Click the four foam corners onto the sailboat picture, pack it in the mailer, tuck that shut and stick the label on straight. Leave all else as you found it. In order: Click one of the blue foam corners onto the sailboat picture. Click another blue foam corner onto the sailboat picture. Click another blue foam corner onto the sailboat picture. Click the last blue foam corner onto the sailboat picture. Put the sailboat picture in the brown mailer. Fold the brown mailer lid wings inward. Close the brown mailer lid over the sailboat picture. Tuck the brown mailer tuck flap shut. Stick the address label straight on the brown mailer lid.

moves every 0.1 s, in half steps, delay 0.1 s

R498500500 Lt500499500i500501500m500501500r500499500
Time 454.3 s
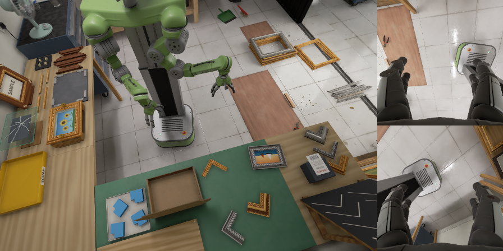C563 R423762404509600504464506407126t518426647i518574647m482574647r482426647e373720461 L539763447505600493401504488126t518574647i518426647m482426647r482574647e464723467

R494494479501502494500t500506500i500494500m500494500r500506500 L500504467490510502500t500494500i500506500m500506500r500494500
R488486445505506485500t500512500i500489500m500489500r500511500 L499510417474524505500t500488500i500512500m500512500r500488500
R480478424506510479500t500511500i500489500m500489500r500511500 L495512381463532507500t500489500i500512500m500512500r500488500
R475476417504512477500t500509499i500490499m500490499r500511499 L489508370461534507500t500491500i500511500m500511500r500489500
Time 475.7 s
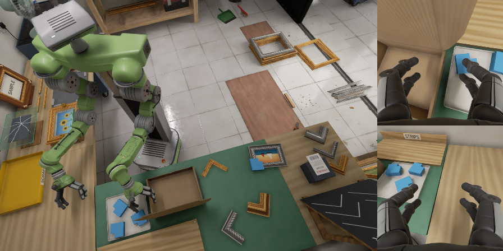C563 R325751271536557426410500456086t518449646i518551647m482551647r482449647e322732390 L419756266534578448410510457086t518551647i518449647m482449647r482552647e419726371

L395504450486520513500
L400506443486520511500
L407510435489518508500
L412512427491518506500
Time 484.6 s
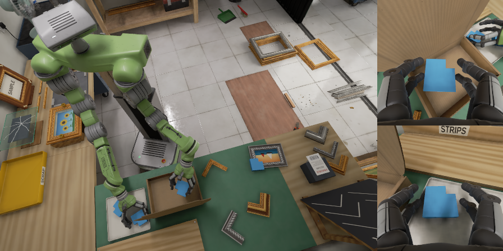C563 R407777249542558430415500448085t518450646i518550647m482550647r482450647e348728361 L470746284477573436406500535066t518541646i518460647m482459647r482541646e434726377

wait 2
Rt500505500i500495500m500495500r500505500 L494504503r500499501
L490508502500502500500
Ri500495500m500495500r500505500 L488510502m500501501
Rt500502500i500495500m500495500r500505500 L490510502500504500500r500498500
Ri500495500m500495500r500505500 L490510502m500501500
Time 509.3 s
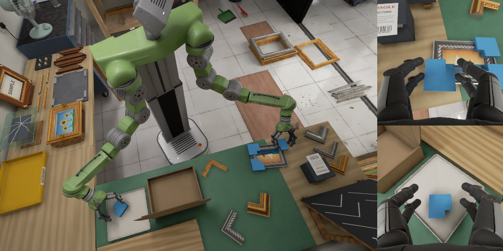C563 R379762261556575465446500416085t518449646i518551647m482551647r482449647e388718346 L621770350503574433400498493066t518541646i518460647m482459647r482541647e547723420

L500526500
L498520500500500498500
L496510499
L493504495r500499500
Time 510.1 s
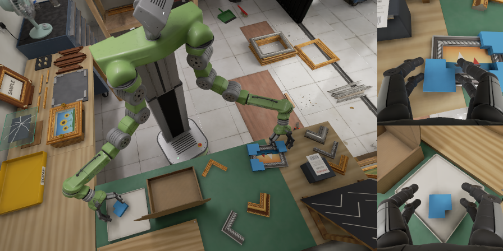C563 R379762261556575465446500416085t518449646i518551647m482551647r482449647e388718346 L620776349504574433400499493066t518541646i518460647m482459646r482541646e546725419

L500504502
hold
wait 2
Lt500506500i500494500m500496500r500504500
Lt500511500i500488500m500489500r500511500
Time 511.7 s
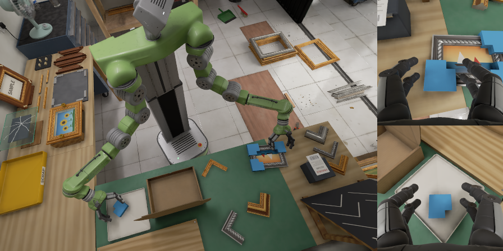C563 R379762261556575465446500416085t518449646i518551647m482551647r482449647e388718346 L620776349504574433400499493088t518552646i518448647m482448647r482552647e546725419

L513468502493502497500
L537482503482506491500
L556496504473510487500
L562500505471512485500
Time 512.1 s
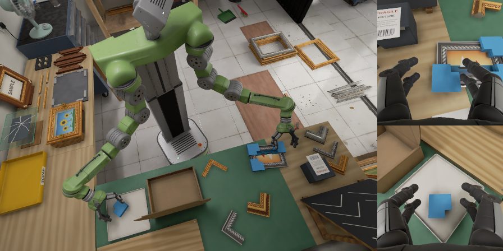C563 R379762260556575465446500416085t518449646i518551647m482551647r482449647e388718346 L625771348505568427400503496088t518552646i518448647m482448647r482552647e548724420

L550504505477510488500
L523514506489504494500
L503522504
L496522503
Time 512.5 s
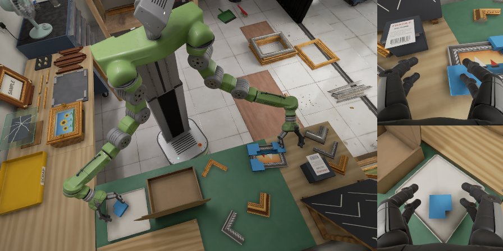C563 R379762261556575465446500416085t518449646i518551647m482551647r482449647e388718346 L634773349505558418400509501088t518552646i518448647m482448647r482552647e558721421

L496520503
hold
hold
hold
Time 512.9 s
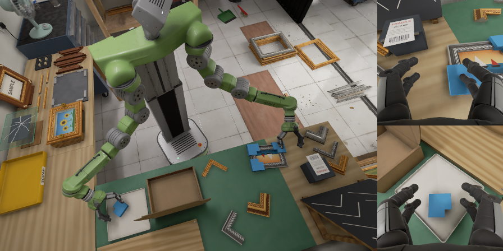C563 R378762261556575465446500416085t518449646i518551647m482551647r482449647e388718346 L633774349505557418400509500088t518552646i518448647m482448647r482551646e559721421

R502514502 L498498500
R502530502 L496478501r500500501
R500536502 L498456500
R498534502 L498446502499500496500
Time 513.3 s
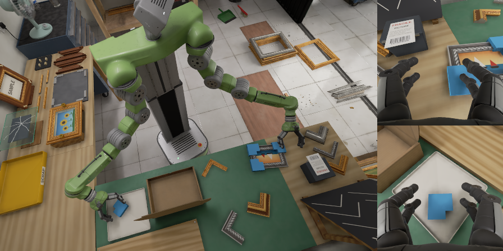C563 R379766260556575465446500416085t518449646i518551647m482551647r482449647e388719346 L634771348505558418400509501088t518552646i518448647m482448647r482552647e558721421

R497536505 L497446505
R498536502 L497448505
R500536502 L500448502
R500536502 L500454500
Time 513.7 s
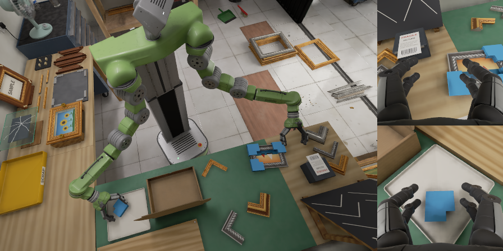C563 R379774260556575465446500416085t518449646i518551647m482551647r482449647e388722346 L633760349506558418401510500088t518552646i518448647m482448647r482552647e556720422

R500522502 L500470500
hold
hold
hold
hold
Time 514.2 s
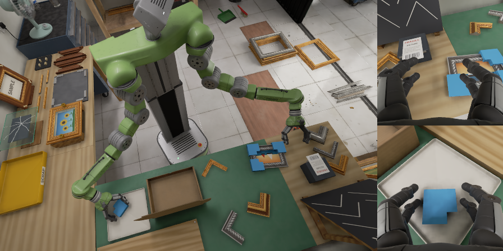C563 R379778261556575465446500416085t518449646i518551647m482551647r482449647e388724346 L633755349505557418401510501088t518552646i518448647m482448647r482552647e556718422

Rt500503500i500497500m500498500r500502500 L488496500500502500500t500497500i500502500m500503500r500498500
Rt500505500i500492500m500493500r500508500 L477494498498504502500t500492500i500508500m500508500r500492500
Ri500495500m500490500r500510500 L471494497498504502500t500488500i500511500m500512500r500489500
Ri500495500m500496500r500505500 L471494497498504500500i500512500m500512500r500489500
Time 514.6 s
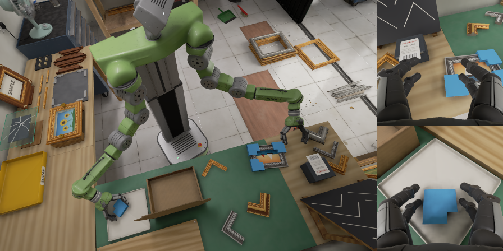C563 R379778261556575465446500416078t518453646i518546647m482547647r482453647e388724346 L630755348504557418400509502078t518547646i518452647m482452647r482548647e555719422

Ri500495500m500496500r500504500 L471494497498504502500t500494500i500512500m500512500r500488500
Rt500501500i500496500m500497500 L473494497498504502500t500497500i500512500m500512500r500488500
Rt500502500 L473494497498504502500t500494500i500505500m500505500r500495500
R500496500t500504500m500501500r500500499 L471494497500504502500t500496500i500505500m500505500r500495500
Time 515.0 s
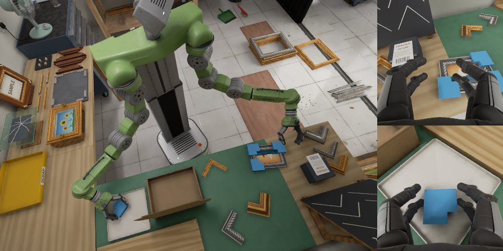C563 R379778261556575465446500416071t518455646i518542647m482543647r482457647e388724346 L624753347501556417400509505056t518538646i518467647m482467647r482534647e551721422

R500478502t500503500i500496499m500496499r500504499e502502500 L471494497500504502500t500495500r500497500e492500499
R498458502t500505500i500490499m500490499r500510499 L473492499498504502500t500495500
R498448502t500508499i500486498m500485498r500515498 L471494499498504502500t500499500
R498446502500502500500t500501500i500503500m500499500r500501500 L469494497498504502500t500496499i500507498m500507498r500492498
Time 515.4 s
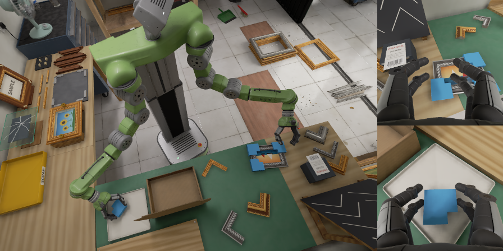C563 R379772260555575464446500416060t518460646i518536646m482542646r482458646e388723346 L618752346498556417401507507047t518532646i518469647m482469647r482531647e547722422

R496434503500518500500i500508501 L461492497498506502500t500498500i500501500m500501500r500499500e478514502
R492424501500534500500r500500501 L450488495498508502500t500497499i500504499m500504499r500496499e474516503
R493434505500544500500e527506538 L450488495499508504500t500500501i500497501m500497501r500503501
R491448506500550500500m500498500 L457490498499506504500
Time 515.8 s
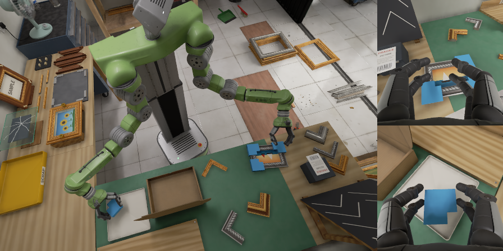C563 R378758260548576455432500426064t518460646i518540647m482542646r482458647e391720350 L609750345494556417401506511040t518529646i518473646m482473646r482527646e542725423

R491462508500552498500 L459492497498506502500
R492466510500554498500r500502500 L461490497498506502500
R492474512500552500500 L461492497498506502500
R492476514500552500500 L463490497498506502500
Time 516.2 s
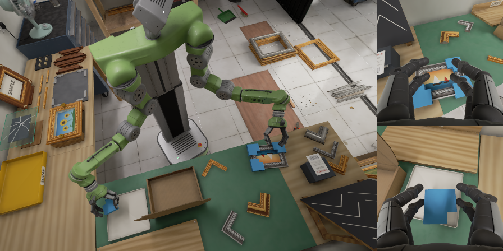C563 R375750261528575441409500458065t518460646i518541647m482542646r482458647e398724359 L600748344489555417401504515044t518530647i518470647m482470647r482529647e537726424

R491480518500552500500 L461490497499506504500
R492484524500552500500r500503500 L459490497499506504500
R495492527504552499500m500498500 L459490499498506502500
R495500531508552497500 L459488499498506502500
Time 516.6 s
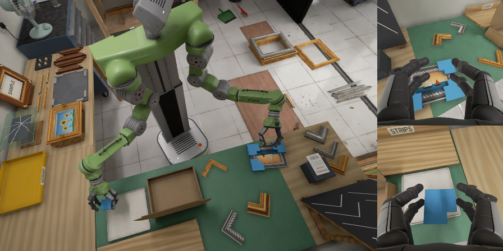C563 R373747265503576435400501496065t518460646i518541647m482542646r482458647e406726368 L592747343485554417402502519044t518530647i518470647m482470647r482529647e532727424

R496506533511552494500m500497500 L461490497498506502500
R497510531513548492500 L465492496498504502500
R498508521509530494500r500502499 L478494500
R497502509504510497500
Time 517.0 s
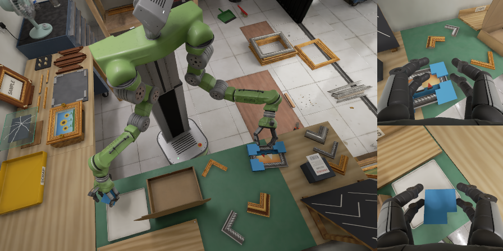C563 R372748272485581443405504531065t518460646i518541647m482541647r482459647e410725373 L584745342482553417402501522044t518530647i518470647m482470647r482529647e527728425

Rr500503499 L498498502500502500500
hold
hold
Rr500502500
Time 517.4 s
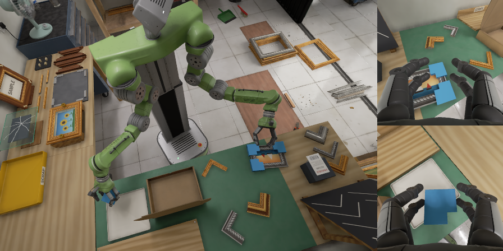C563 R372748272484581444406504532065t518460646i518541647m482541647r482459646e411725373 L584745342481553417403501523044t518530647i518470647m482470647r482529647e527728425

B500501501
B500502502
B501504503
L500500502 B501506505
B501507506
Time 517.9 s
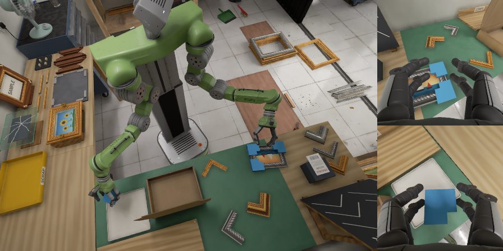C563 R373748272485581444405504532065t518460646i518541647m482541647r482459646e412725373 L585745343482553417403501522044t518530647i518470647m482470647r482529647e528728426

R503498504 B501508507
B501509507
Rm500497501r500502501 B501510508
B501510508
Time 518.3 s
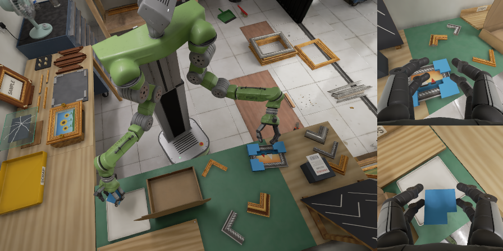C563 R380748272486581444405504530065t518460646i518541647m482541647r482459646e416725374 L590745347483553417402501520044t518530647i518470647m482470647r482529647e531728429

B502510509
Rm500498500 B502510508
B501510508
Rm500498499 B501509507
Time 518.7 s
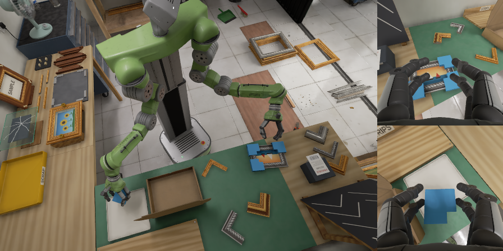C563 R388748272487581443404504528065t518460646i518541647m482540648r482459647e421725375 L596745353485553417402501518044t518530647i518470647m482470647r482529647e535728433

B501508506
B501506505
Rr500502499 B501505504
Rm500499499 B501503503
